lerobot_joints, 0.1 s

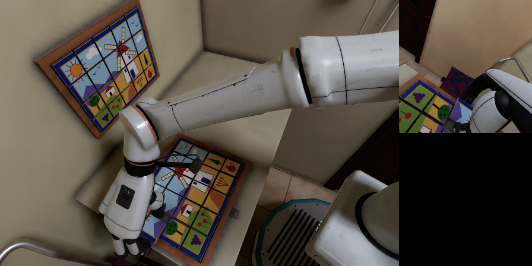R joints -32 29 89 23 69 -114, 502 432 878, 0 -2 -100, -27 96 -2, 58, tips 21 28 177, 34 107 178, 9 107 178, -14 59 81, -31 59 73. Torso joints 421. Base. Camera 291 413 1437, 46 -39 -79, -72 -69 -8
{"j1.pos": -32.1, "j2.pos": 29.3, "j3.pos": 88.7, "j4.pos": 22.8, "j5.pos": 68.7, "j6.pos": -113.9, "grip.pos": 42, "thumb_x.pos": 21.0, "thumb_y.pos": 28.1, "thumb_z.pos": 176.7, "index_x.pos": 33.6, "index_y.pos": 106.9, "index_z.pos": 178.2, "middle_x.pos": 9.1, "middle_y.pos": 107.3, "middle_z.pos": 177.8, "ring_x.pos": -13.9, "ring_y.pos": 59.3, "ring_z.pos": 80.5, "little_x.pos": -31.4, "little_y.pos": 58.9, "little_z.pos": 73.1, "t1.pos": 421.2, "forward.pos": 0.0, "left.pos": 0.0, "turn_left.pos": 0.0}

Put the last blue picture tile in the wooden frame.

{"j1.pos": -33.9, "j2.pos": 29.4, "j3.pos": 86.8, "j4.pos": 17.1, "j5.pos": 68.9, "j6.pos": -108.5, "grip.pos": 43, "thumb_x.pos": 21.1, "thumb_y.pos": 27.5, "thumb_z.pos": 176.7, "index_x.pos": 33.6, "index_y.pos": 106.5, "index_z.pos": 178.3, "middle_x.pos": 9.1, "middle_y.pos": 106.8, "middle_z.pos": 177.8, "ring_x.pos": -13.9, "ring_y.pos": 57.6, "ring_z.pos": 88.2, "little_x.pos": -30.2, "little_y.pos": 56.2, "little_z.pos": 79.2, "t1.pos": 421.2, "forward.pos": -0.2, "left.pos": -0.3, "turn_left.pos": 0.0}
